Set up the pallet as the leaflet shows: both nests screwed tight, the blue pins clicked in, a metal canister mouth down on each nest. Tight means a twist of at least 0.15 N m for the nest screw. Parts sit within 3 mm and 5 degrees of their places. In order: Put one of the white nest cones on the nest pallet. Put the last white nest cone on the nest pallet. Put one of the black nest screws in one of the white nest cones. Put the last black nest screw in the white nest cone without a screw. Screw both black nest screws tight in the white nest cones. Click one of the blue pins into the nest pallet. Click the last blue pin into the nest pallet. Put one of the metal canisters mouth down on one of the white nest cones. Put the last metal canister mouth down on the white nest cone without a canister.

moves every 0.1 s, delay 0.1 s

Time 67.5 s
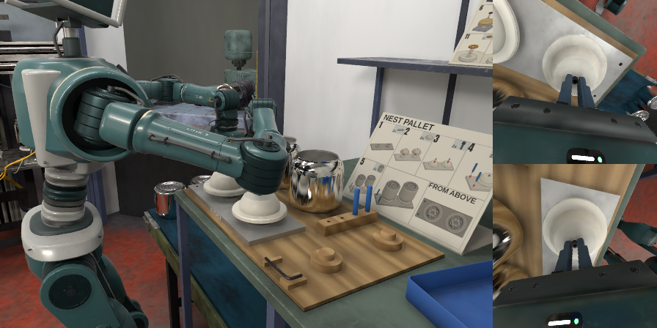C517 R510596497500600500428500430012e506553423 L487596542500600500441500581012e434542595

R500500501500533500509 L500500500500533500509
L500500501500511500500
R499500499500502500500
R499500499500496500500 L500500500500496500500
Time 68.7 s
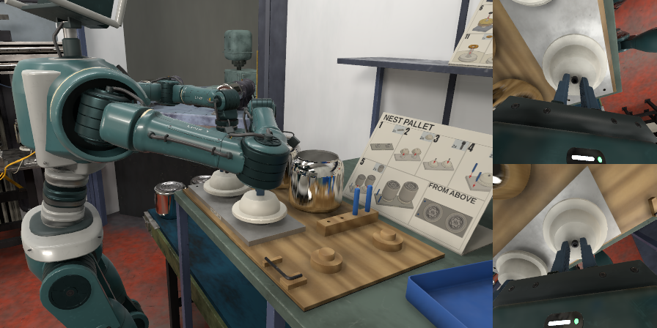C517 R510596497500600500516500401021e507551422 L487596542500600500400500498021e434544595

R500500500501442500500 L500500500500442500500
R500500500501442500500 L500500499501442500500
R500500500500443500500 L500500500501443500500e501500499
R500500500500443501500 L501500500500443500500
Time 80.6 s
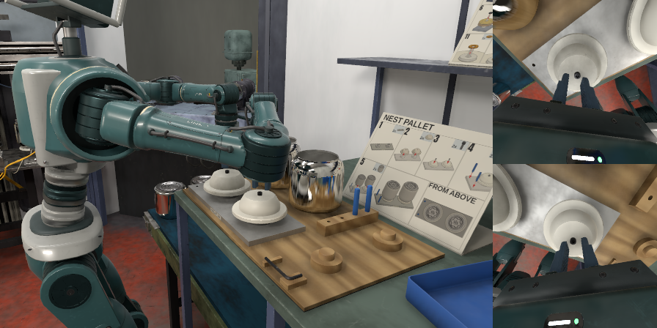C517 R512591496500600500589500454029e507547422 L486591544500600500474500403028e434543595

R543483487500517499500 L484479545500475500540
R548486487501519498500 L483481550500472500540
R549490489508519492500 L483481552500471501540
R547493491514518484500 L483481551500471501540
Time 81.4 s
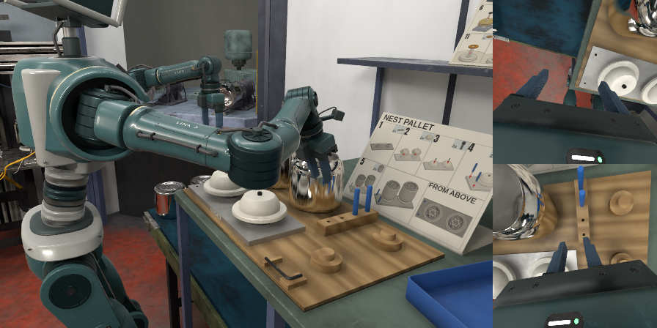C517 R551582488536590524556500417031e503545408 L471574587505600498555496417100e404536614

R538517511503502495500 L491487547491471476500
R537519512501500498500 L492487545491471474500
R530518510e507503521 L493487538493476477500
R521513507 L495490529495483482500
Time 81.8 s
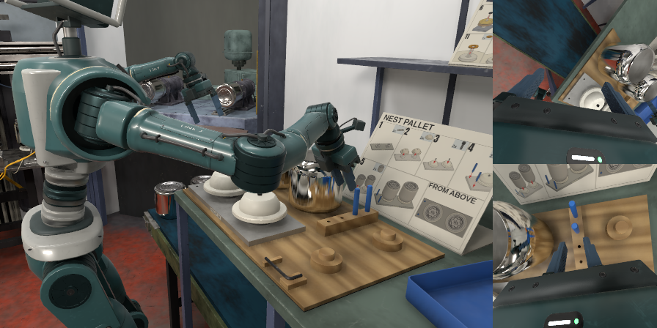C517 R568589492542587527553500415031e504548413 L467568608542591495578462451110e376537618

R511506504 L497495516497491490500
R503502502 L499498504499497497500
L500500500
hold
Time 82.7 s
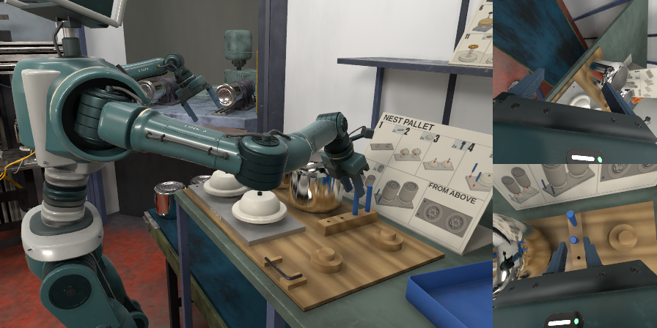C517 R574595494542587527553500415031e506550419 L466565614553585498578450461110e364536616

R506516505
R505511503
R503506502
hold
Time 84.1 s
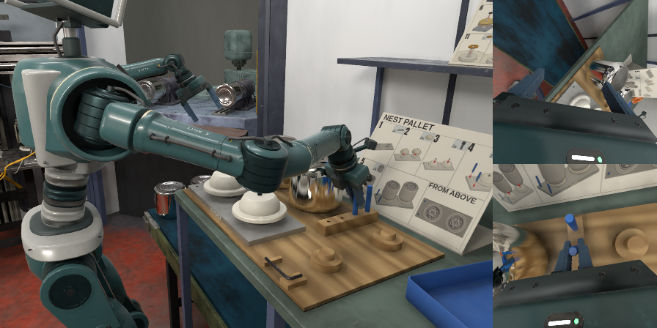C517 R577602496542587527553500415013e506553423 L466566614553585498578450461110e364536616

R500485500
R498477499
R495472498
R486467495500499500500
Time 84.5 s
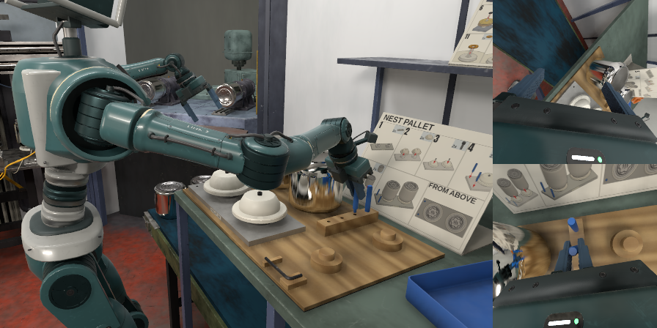C517 R576596496542587527553500415013e507550422 L466566614553585498578450461110e364536616

R475466493500498500500
R462474494500496500500
R452483497500494500500
R446489499500492501500
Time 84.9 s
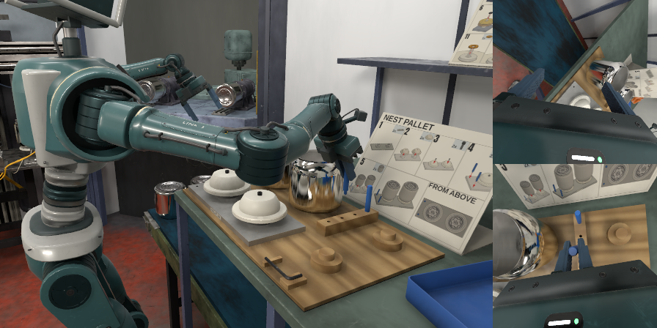C517 R565582494542586528556500417013e505546414 L466566614553585498578450461110e364536616

R446491501500492501500
R449494511500491501500
R454497522499491501500
R458500533499490501500
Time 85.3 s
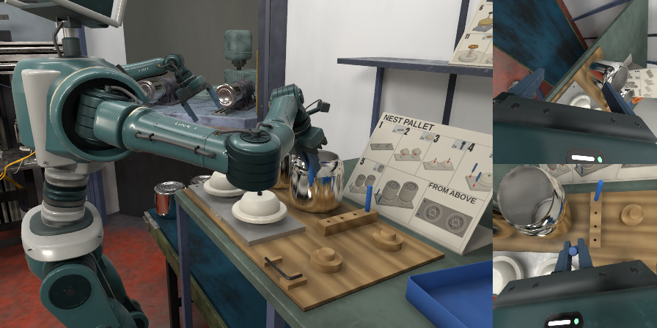C517 R542578496538586533566500425013e502545406 L466565613553585498577450461110e364536616

R461502540500490501500e510502527
R462502542500490500500e510502533
R462502542501490500500e509502536
R462503542501491501500e507504539
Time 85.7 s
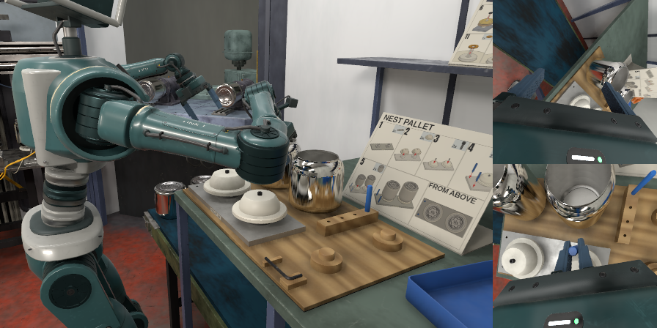C517 R525578512533587538576499435013e507546418 L466565614553585498578450461110e364536616

R462502542500490500500
R463501542500490500500
R463502542500490500500
R463502541500490500500
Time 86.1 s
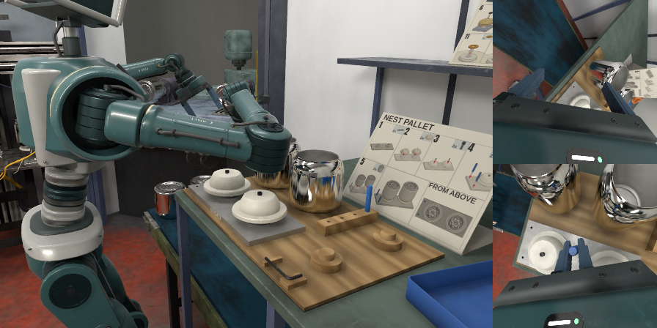C517 R508579532526587542585500447013e509547437 L466565614553585498578450461110e364536616

R464503540501491500500
R469508537501493500500
R474513533500495500500
R480518529
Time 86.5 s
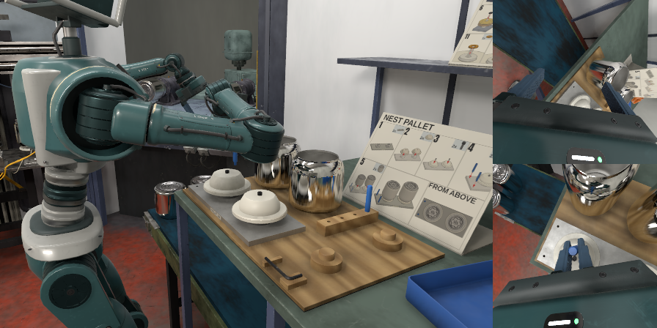C517 R493581550521587545591500459013e507549456 L466566614553585498578450461110e364536616

R485522525501499500500
R489520520
R492515515
R496508508
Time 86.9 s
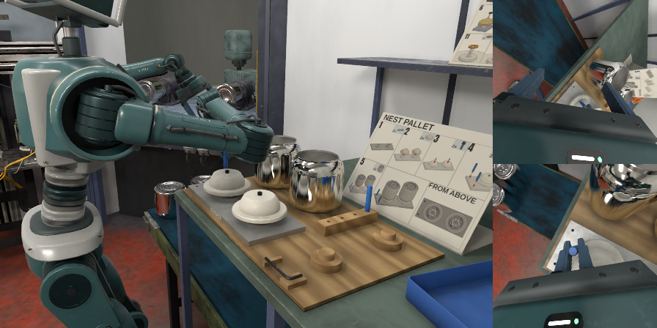C517 R485590561519587546592500462013e502553467 L466566614553585498578450461110e364536616

hold
hold
hold
R503503506
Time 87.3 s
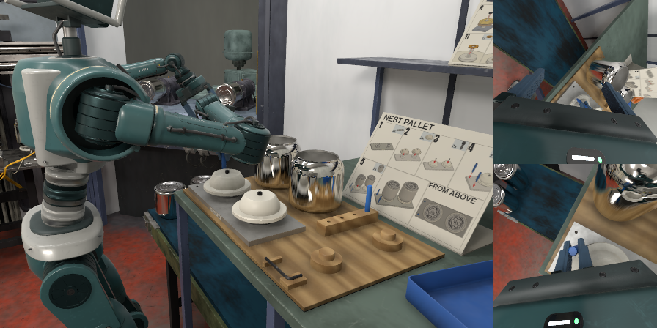C517 R484592563519587546592500462013e501554469 L466565614553585498578450461110e364536616

R505506513
R507508518
R509509519
R507510516
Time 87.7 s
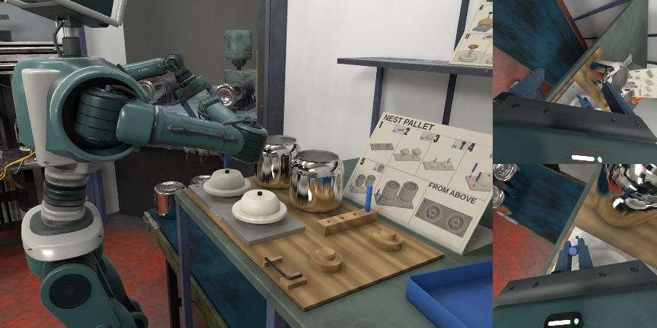C517 R487594568519587546592500462013e500555472 L466566614553585498578450461110e364536616

R505511512
R503511506
R500510502
R500508500
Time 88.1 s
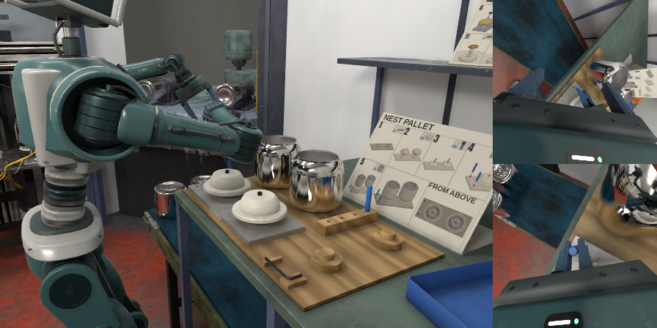C517 R489599574519587546592500462013e497556476 L466566614553585498578450461110e364536616

R500507500
R500507500
R500508500
R500505500
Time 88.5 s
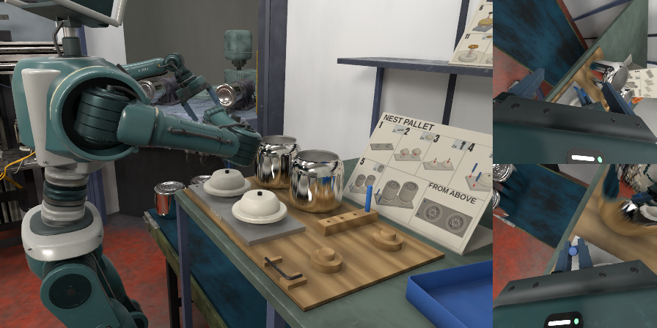C517 R489603574519587546592500462013e497558475 L466566614553585498578450461110e364536616

hold
hold
R500505500
R500508500
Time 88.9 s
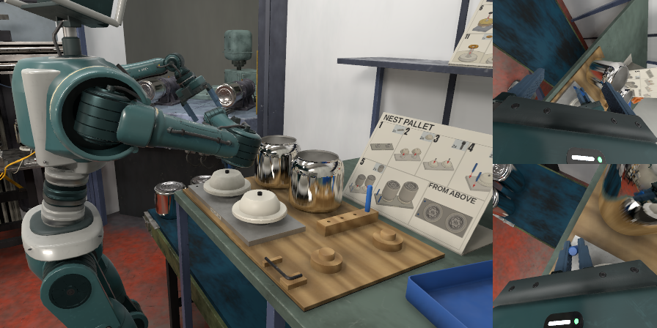C517 R489604574519587546592500462013e496559475 L466565613553585498578450461110e364536616

R500510500500501501500
R500512500
hold
hold
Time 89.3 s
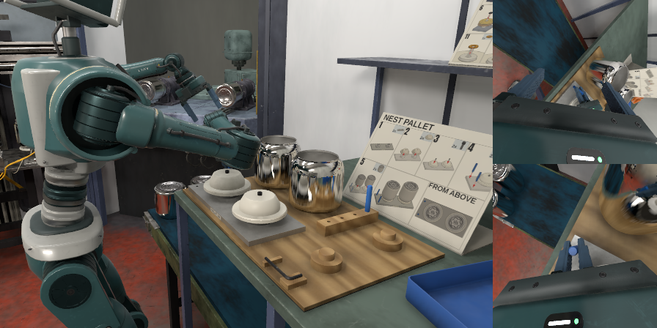C517 R489606574519586547592500461013e496560475 L466565613553585498577450461110e364536616

R500503499
R500499499
R500498499
hold
hold
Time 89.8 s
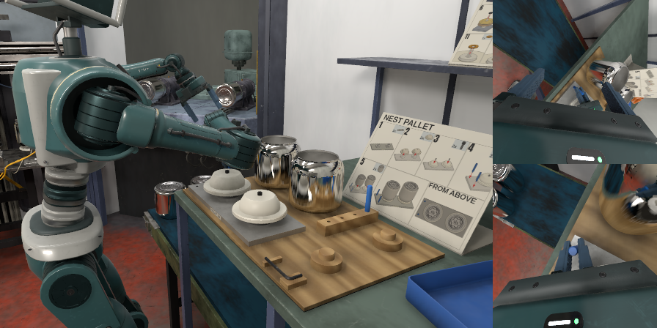C517 R489606574519587546592501461013e496560475 L466566614553585498578450461110e364536616

hold
R500500500500500500500
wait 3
R500500500500500500515
R500500500500500500512
hold
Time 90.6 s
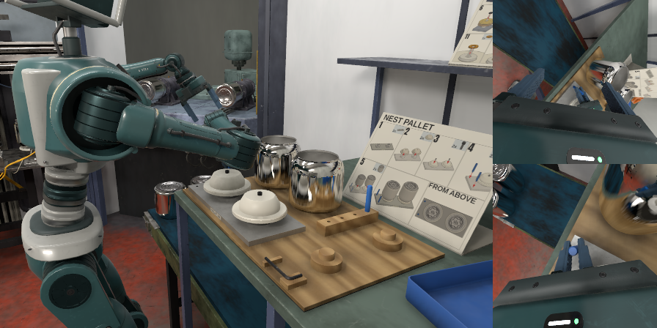C517 R489606574519586546592501461015e496560475 L466566614553585498578450461110e364536616

hold
R500499500500500500507
R499490498
R498479496
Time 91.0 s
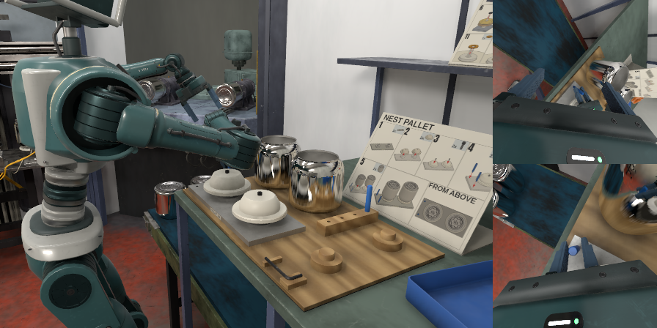C517 R489605573519587546592501461029e496560475 L466566614553585498578450461110e364536616

R499469493499500500500
R500463489
R505467477
R512477463
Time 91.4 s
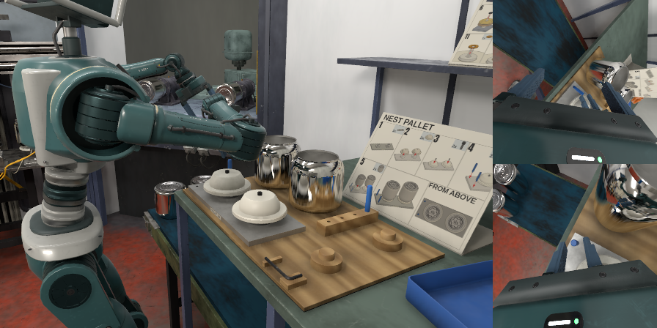C517 R489591569519587546592500461032e499554473 L466566614553585498577450461110e364536616

R518484454
R520488450
R522490450500501500500
R525493450499503500500
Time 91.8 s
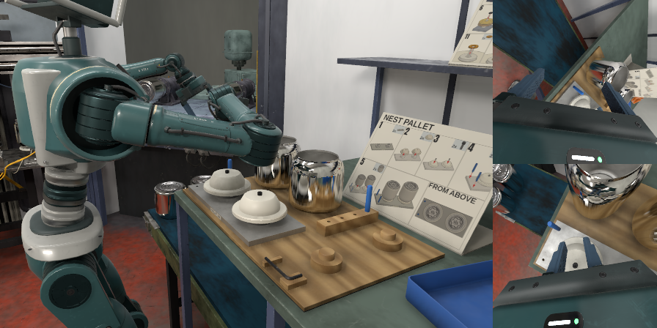C517 R496584548519586546592500461032e507551455 L466566614553585498577450461110e364536616

R531496452499507500500
R538500455500512500500
R542502457500515501500
R542502458499515501500
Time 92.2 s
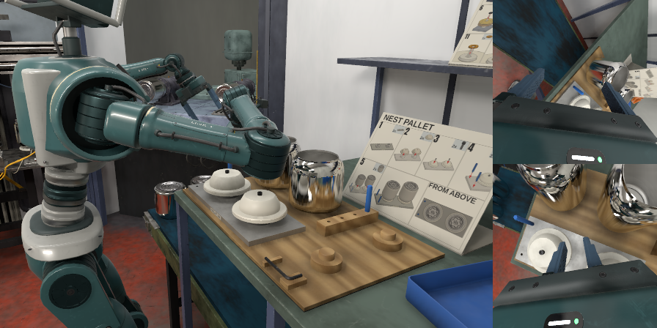C517 R511582527526586543586500448032e508550433 L466566614553585498577450461110e364536616

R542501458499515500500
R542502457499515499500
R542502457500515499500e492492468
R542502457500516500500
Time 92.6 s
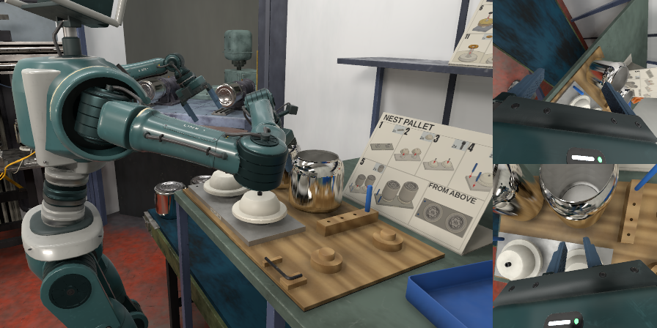C517 R529583508535587536572500430032e506549417 L466566614553585498577450461110e364536616

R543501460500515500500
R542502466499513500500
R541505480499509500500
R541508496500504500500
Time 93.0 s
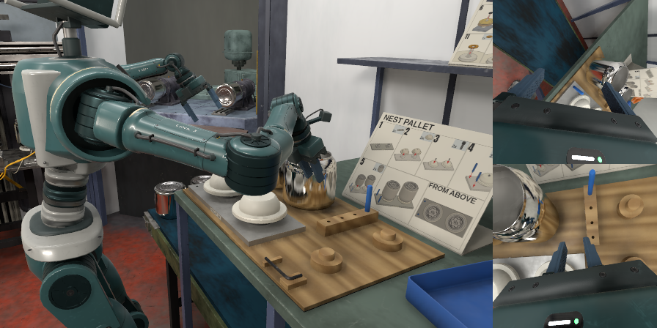C517 R548584492541587528555500417032e502547406 L466565613553585498577450461110e364537616

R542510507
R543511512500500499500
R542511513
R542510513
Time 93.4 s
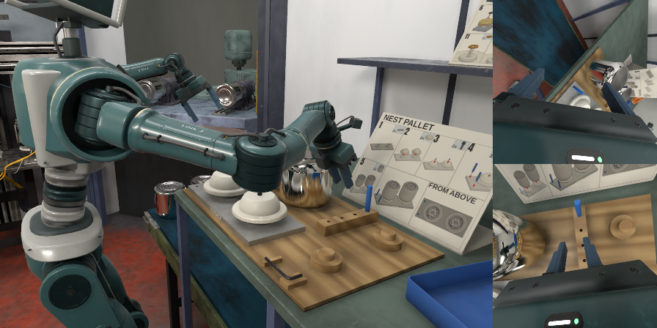C517 R567588494542587527553501415032e505548414 L466565614553585498578450461110e364537616

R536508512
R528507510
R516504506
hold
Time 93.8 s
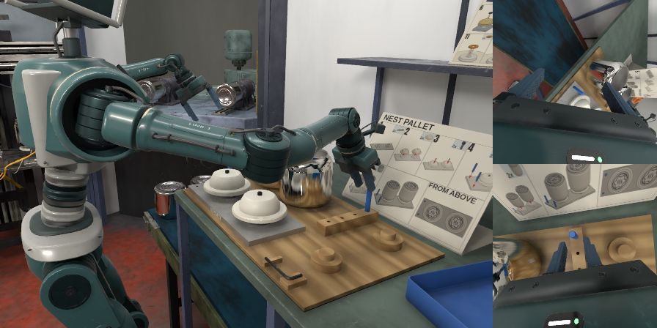C517 R582592498542587527553501415032e508549427 L466566614553585498578450461110e364537616

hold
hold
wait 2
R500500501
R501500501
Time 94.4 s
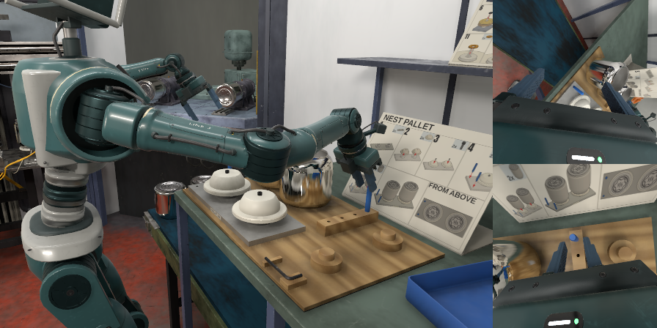C517 R582592498542587527554500416032e508549428 L466566614553585498578450461110e364537616

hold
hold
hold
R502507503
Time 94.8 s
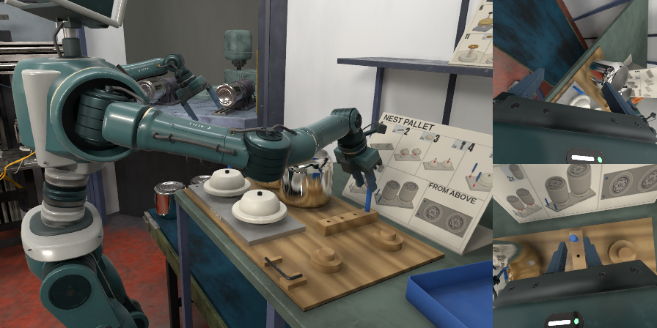C517 R582592498542587527554500416032e508549428 L466566614553585498578450461110e364537616

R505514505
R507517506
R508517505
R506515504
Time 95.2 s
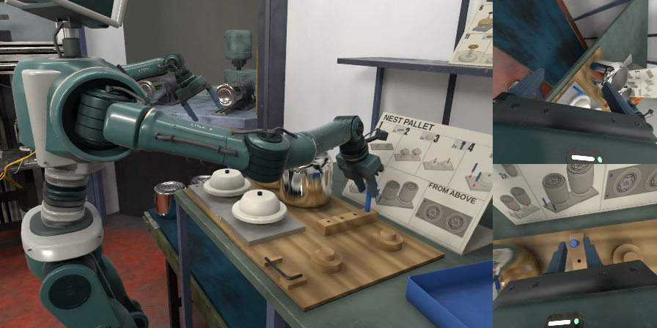C517 R585597501542587527554500416032e508551432 L466566614553585498578450461110e364537616

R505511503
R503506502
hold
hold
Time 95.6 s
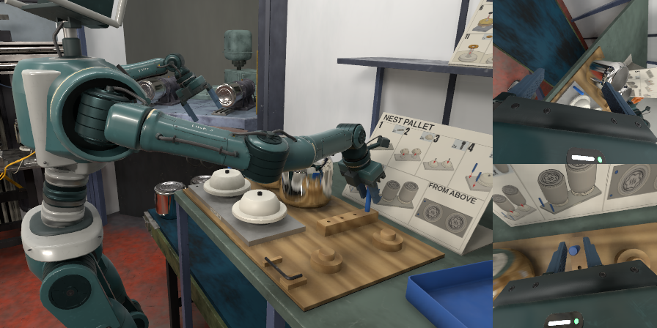C517 R587602502542587527554500416032e508553436 L466566614553585498578450461110e364537616

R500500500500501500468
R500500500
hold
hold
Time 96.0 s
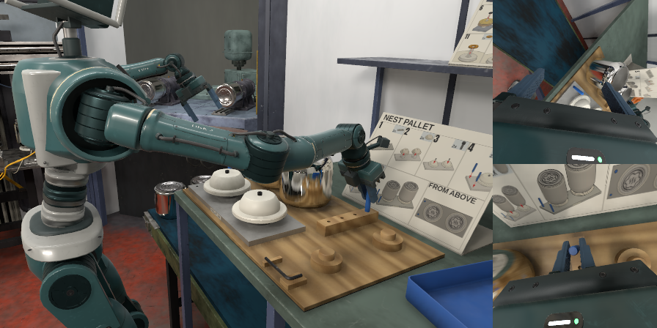C517 R587602502542587527553500415014e508553436 L466566614553585498578450461110e364537616

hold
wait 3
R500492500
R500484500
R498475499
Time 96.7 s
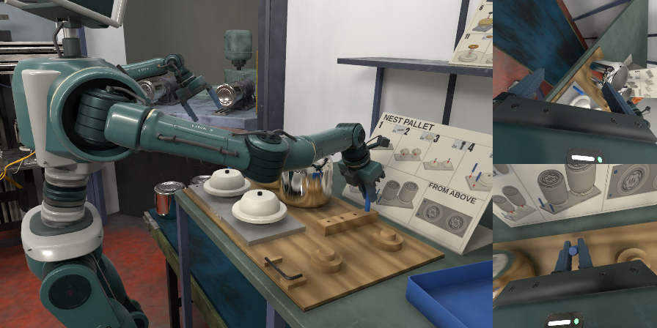C517 R587600502542587527553500415013e508552436 L466566614553585498578450461110e364537616

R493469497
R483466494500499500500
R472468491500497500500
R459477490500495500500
